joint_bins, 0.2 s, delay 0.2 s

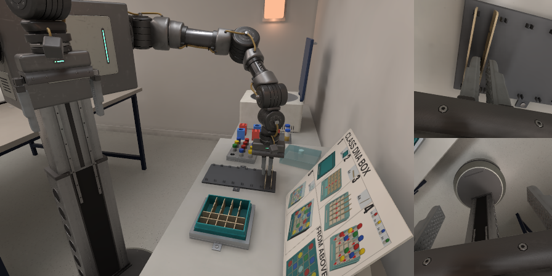R joints 139 19 -125 134 -47 23 -156, 380 -159 1242, 0 0 -100, -8 -100 0, 110. L joints 83 41 -125 77 -50 3 -117, 534 409 904, 0 0 -100, -91 -41 0, 10. Torso joints 906. Base. Camera 895 -341 1391, -60 70 -39, 76 65 -3

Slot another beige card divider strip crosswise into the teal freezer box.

128 128 128 127 128 128 128 255 128 128 128 128 129 126 130 0 128 128 128 128
